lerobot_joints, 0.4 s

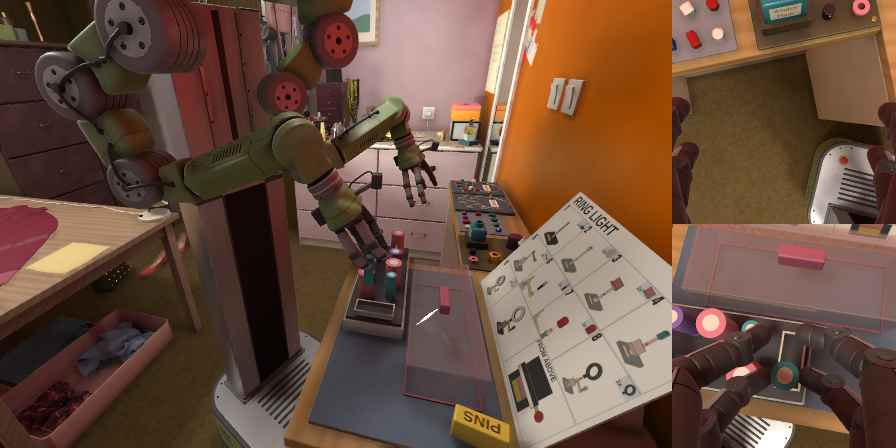R joints -29 -65 72 103 31 -93 112, 369 -19 182, 44 31 -84, 58 -81 0, 16, tips 18 -16 146, 18 16 146, -18 18 147, -18 -17 147. L joints 66 -49 50 116 61 -122 84, 264 410 151, 40 12 -91, 21 -98 -4, 126, tips 18 74 147, 18 -74 147, -18 -74 147, -18 74 147. Torso joints 748. Base. Camera 640 -443 495, -58 68 -45, 77 64 -3
{"right_j1.pos": -29.5, "right_j2.pos": -64.8, "right_j3.pos": 72.3, "right_j4.pos": 103.0, "right_j5.pos": 31.0, "right_j6.pos": -92.9, "right_j7.pos": 111.7, "right_grip.pos": 13, "right_thumb_x.pos": 18.4, "right_thumb_y.pos": -16.0, "right_thumb_z.pos": 146.5, "right_index_x.pos": 18.4, "right_index_y.pos": 16.2, "right_index_z.pos": 146.0, "right_middle_x.pos": -18.4, "right_middle_y.pos": 17.9, "right_middle_z.pos": 147.4, "right_ring_x.pos": -18.4, "right_ring_y.pos": -17.2, "right_ring_z.pos": 147.1, "left_j1.pos": 65.6, "left_j2.pos": -49.3, "left_j3.pos": 49.7, "left_j4.pos": 115.8, "left_j5.pos": 60.9, "left_j6.pos": -122.2, "left_j7.pos": 84.2, "left_grip.pos": 100, "left_thumb_x.pos": 18.4, "left_thumb_y.pos": 74.0, "left_thumb_z.pos": 146.6, "left_index_x.pos": 18.4, "left_index_y.pos": -74.1, "left_index_z.pos": 146.5, "left_middle_x.pos": -18.4, "left_middle_y.pos": -74.1, "left_middle_z.pos": 146.5, "left_ring_x.pos": -18.4, "left_ring_y.pos": 74.1, "left_ring_z.pos": 146.5, "t1.pos": 747.6, "forward.pos": 0.0, "left.pos": 0.0, "turn_left.pos": 0.0}

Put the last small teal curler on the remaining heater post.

{"right_j1.pos": -41.7, "right_j2.pos": -56.3, "right_j3.pos": 75.8, "right_j4.pos": 92.8, "right_j5.pos": 35.0, "right_j6.pos": -95.7, "right_j7.pos": 108.9, "right_grip.pos": 13, "right_thumb_x.pos": 18.4, "right_thumb_y.pos": -16.2, "right_thumb_z.pos": 146.5, "right_index_x.pos": 18.4, "right_index_y.pos": 16.6, "right_index_z.pos": 146.1, "right_middle_x.pos": -18.4, "right_middle_y.pos": 13.9, "right_middle_z.pos": 145.4, "right_ring_x.pos": -18.4, "right_ring_y.pos": -13.2, "right_ring_z.pos": 146.1, "left_j1.pos": 65.6, "left_j2.pos": -49.3, "left_j3.pos": 49.7, "left_j4.pos": 115.8, "left_j5.pos": 60.9, "left_j6.pos": -122.2, "left_j7.pos": 84.2, "left_grip.pos": 100, "left_thumb_x.pos": 18.4, "left_thumb_y.pos": 74.0, "left_thumb_z.pos": 146.6, "left_index_x.pos": 18.4, "left_index_y.pos": -74.1, "left_index_z.pos": 146.5, "left_middle_x.pos": -18.4, "left_middle_y.pos": -74.1, "left_middle_z.pos": 146.5, "left_ring_x.pos": -18.4, "left_ring_y.pos": 74.1, "left_ring_z.pos": 146.5, "t1.pos": 747.6, "forward.pos": -0.1, "left.pos": -0.2, "turn_left.pos": 0.0}
